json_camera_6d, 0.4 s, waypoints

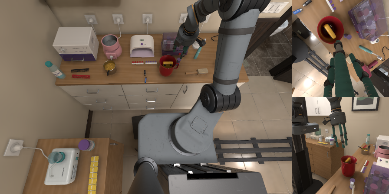R 216 -287 818, 3 18 98, -19 -96 18, 58. Base. Camera 902, 0 -40 -92
{"arm": {"position": [0.216, -0.287, 0.818], "rotation": [-0.981, 0.194, -0.004, -0.192, -0.964, 0.183], "gripper": 0.058}, "base": [0.000, 0.000, 0.000]}

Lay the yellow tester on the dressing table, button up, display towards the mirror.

{"arm": {"position": [0.164, -0.278, 0.913], "rotation": [-1.000, 0.008, -0.014, -0.013, -0.923, 0.384], "gripper": 0.058}, "base": [0.000, 0.000, 0.000]}
